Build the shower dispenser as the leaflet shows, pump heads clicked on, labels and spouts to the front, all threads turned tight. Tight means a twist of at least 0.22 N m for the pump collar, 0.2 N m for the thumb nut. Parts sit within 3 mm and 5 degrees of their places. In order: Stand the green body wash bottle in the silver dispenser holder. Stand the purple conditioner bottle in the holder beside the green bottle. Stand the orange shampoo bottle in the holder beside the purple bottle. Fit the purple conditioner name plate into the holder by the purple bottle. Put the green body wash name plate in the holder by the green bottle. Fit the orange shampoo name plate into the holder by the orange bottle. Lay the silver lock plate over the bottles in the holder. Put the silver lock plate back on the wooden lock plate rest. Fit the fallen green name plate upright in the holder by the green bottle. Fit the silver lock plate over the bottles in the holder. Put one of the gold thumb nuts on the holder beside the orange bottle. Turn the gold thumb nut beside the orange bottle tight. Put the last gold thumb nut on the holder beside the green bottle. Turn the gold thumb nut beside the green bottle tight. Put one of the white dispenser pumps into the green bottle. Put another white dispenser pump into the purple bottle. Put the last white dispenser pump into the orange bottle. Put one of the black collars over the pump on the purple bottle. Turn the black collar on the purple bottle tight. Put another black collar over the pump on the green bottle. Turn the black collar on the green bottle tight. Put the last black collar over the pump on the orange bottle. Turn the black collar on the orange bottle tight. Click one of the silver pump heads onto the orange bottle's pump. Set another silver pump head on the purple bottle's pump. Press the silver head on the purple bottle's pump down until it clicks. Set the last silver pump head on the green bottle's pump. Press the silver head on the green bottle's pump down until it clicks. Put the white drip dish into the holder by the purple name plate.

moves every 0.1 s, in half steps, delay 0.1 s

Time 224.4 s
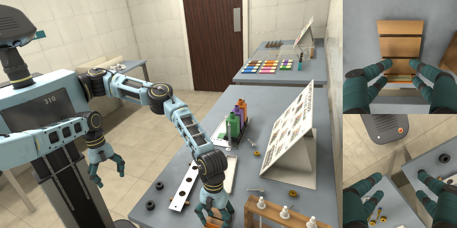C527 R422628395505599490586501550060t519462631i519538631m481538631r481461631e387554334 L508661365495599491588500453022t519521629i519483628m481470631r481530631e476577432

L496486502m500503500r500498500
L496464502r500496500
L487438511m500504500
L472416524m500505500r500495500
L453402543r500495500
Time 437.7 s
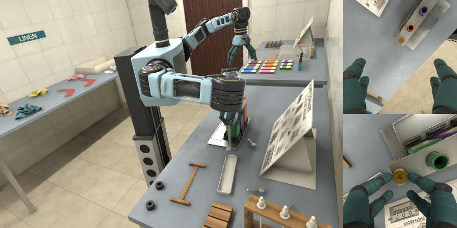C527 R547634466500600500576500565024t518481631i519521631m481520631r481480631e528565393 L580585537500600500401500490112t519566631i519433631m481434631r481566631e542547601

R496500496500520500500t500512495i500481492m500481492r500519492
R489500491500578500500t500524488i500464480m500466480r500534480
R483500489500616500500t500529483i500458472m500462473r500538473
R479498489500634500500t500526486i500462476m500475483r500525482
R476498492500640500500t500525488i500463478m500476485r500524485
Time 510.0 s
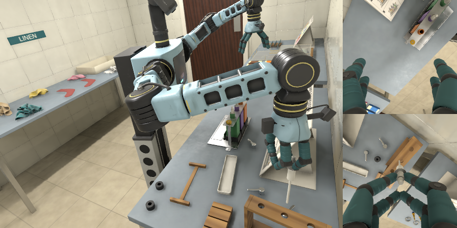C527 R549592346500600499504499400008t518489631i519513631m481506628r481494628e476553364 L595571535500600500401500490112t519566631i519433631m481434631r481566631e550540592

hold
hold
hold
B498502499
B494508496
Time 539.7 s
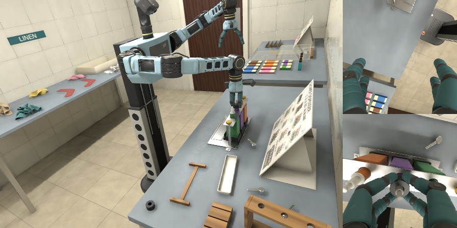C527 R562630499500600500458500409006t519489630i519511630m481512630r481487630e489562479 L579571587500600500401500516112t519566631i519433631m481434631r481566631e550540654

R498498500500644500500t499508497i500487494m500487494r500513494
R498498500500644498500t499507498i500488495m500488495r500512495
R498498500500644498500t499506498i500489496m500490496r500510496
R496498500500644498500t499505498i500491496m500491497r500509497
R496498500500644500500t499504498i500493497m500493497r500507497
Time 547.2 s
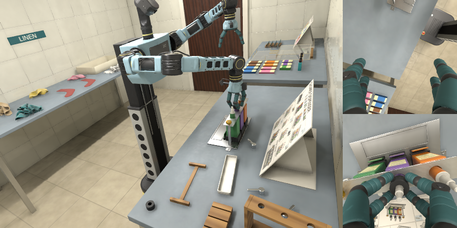C527 R562631500500600500568500573022t519480630i519519630m481519630r481480630e489560480 L579571587500600500401500516112t519566631i519433631m481434631r481566631e550540654

R496498498500492500500m500501500
R496500498500454500500m500499500
R496500498500412500500i500499500
R498500500500380500500
R498498500500364500500
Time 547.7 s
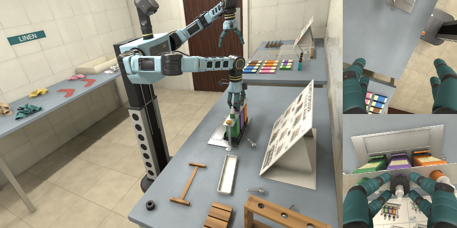C527 R562631499500600500553500585030t518477631i519524631m481524631r481477631e489560479 L579571587500600500401500516112t519566631i519433631m481434631r481566631e550540654

R498498500500358500500
R496498500500356500500
R496498500500356500500
R496500500500356500500
R496500500500356500500
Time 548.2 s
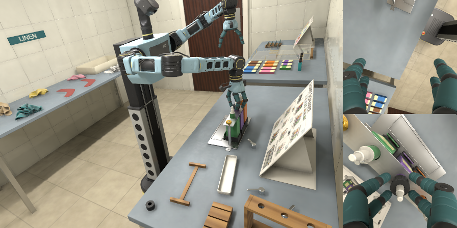C527 R562631499500600500460500592030t518477631i519523631m481523631r481477631e489561479 L579571587500600500401500516112t519566631i519433631m481434631r481566631e550540654

R496500500500356500500
R496498500500356500500
R496498500500356500500
R498498500500356498500
R498498500500356498500
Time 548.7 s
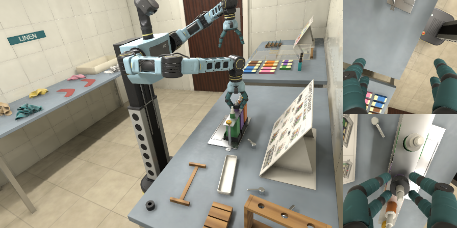C527 R562631499500600500401500515030t518477631i519523631m481523631r481477631e489562479 L579571587500600500401500516112t519566631i519433631m481434631r481566631e550540654

R498498500500356500500
R496498500500356500500
R496500500500356500500
R496500500500356500500
R496500498500356500500
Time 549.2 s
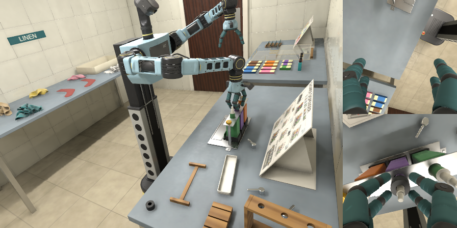C527 R562631500500600500434500425030t518477631i519523631m481523631r481477631e489563479 L579571587500600500401500516112t519566631i519433631m481434631r481566631e550540654

R496498498500356500500t500505500i500495500m500495500r500505500
R496498498500356500500
R496498500500362500500t500505500i500495500r500505500
R498500500500400500500t500505500i500495500m500495500r500505500
Ri500495500r500505500
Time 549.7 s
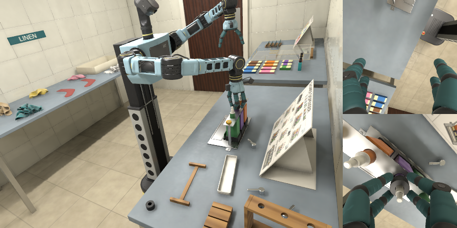C527 R562631499500600500528500404021t518482631i519519631m481519631r481481631e489564479 L579571587500600500401500516112t519566631i519433631m481434631r481566631e550540654

Rt500501500i500499500m500499500r500501500
R496498500500500500500t500505498i500493497m500493497r500508497
R496498500500542500500t500510496i500486494m500485494r500515494
R496498500500586500500i500485494m500485494r500515494e502492504
R496498500500620500500t500508497i500488495
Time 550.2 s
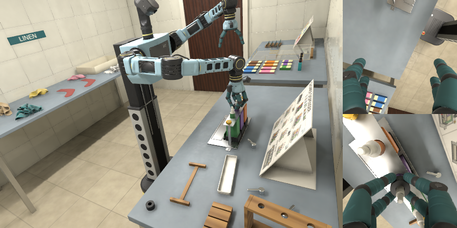C527 R562631499500600500545500411009t518487630i519512630m481515630r481487630e489564479 L579571587500600500401500516112t519566631i519433631m481434631r481566631e550540654

R496498500500636498500t500508497i500488495m500486495r500514494
R496498500500642498500t500509496i500486494m500485493r500516493
R496498500500644498500t500510496i500485493m500484493r500517492
R496498500500644500500t500509496i500486494r500516493
R496498500500644500500t500507497i500488494m500486494r500514493
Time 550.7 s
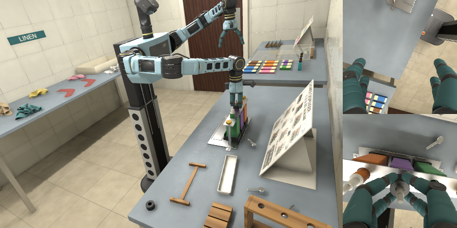C527 R562631499500600500458500409005t519490629i519511629m481513630r481488630e489563479 L579571587500600500401500516112t519566631i519433631m481434631r481566631e550540654

R498498500500644500500t499506497i500489495m500488495r500513494
R498498500500644500500t499505498i500490496m500489496r500511495
R498498500500644500500i500491496m500490496
R496498500500646500500
R496498500500646500500
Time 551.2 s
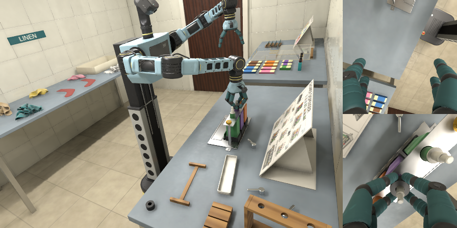C527 R562631499500600500401500487005t519490629i519511629m481513630r481488630e489563479 L578571587500600500401500516112t519566631i519433631m481434631r481566631e550540654

R496498500500644500500t500505498
R496498500500644500500i500491496r500510495
R498498500500644500500m500490496r500510496e502494504
R498498500500644500500
R498498500500644500500
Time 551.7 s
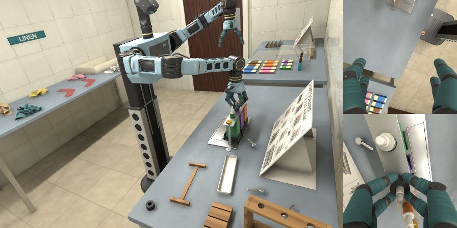C527 R562631499500600500436500577005t519490629i519511629m481513630r481488630e489562479 L579571587500600500401500516112t519566631i519433631m481434631r481566631e550540654

R496498500500644500500
R496498500500646500500t499504498
R496498500500646500500t499501499i500496498m500495497r500506497
R496498500500638500500t499493501i500505501m500503500r500497500
R496498498500600500500t500489502i500511502m500509501r500490501
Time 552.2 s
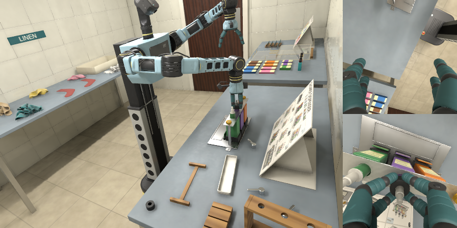C527 R562631500500600500531500595006t519489629i519511629m481513630r481487630e489561479 L579571587500600500401500516112t519566631i519433631m481434631r481566631e550540654

Rt500489502i500512502m500510502r500489501
Rt500491501i500511501m500508501r500490501
R496498500500508500500t500497500i500505500m500504500r500496500
Ri500501500m500501500r500499500
Rt500501500
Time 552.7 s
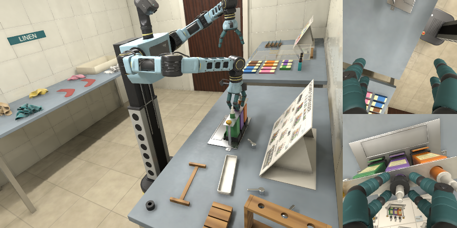C527 R562631499500600500568500573032t519476631i519524631m481523631r481476631e489561479 L578571587500600500401500516112t519566631i519433631m481434631r481566631e550540654

hold
R498500500500474500500
R498500500500432500500
R498500500500390500500
R496498500500366500500
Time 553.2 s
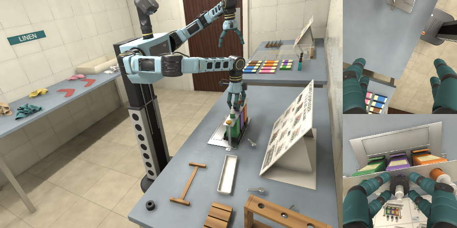C527 R562631499500600500559500581030t519477631i519523631m481523631r481476631e489561480 L578571587500600500401500516112t519566631i519433631m481434631r481566631e550540654

R496498500500358500500
R496498500500354500500
R496498500500354498500
R496498498500352498500
R496500498500352500500
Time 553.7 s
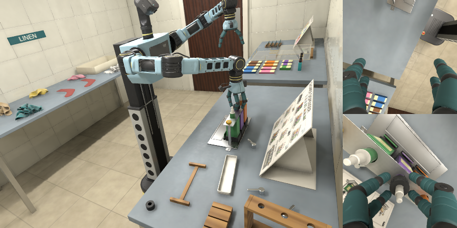C527 R562631500500600500467500594030t519477631i519523631m481523631r481476631e489562479 L579571587500600500401500516112t519566631i519433631m481434631r481566631e550540654

R498500500500352500500
R498500500500354500500
R498498500500354500500
R496498500500352498500
R496498500500352498500
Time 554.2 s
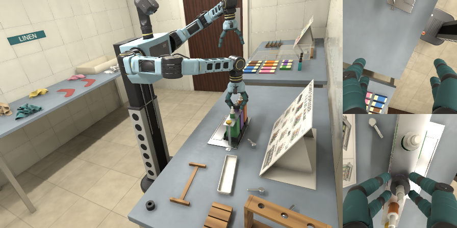C527 R562631499500600500402500520030t519477631i519523631m481523631r481476631e489563479 L579571587500600500401500516112t519566631i519433631m481434631r481566631e550540654

R496498500500352498500
R496500500500354500500
R496500500500354500500
R496500500500352500500
R496498500500352500500t500505500i500495500m500495500r500510500
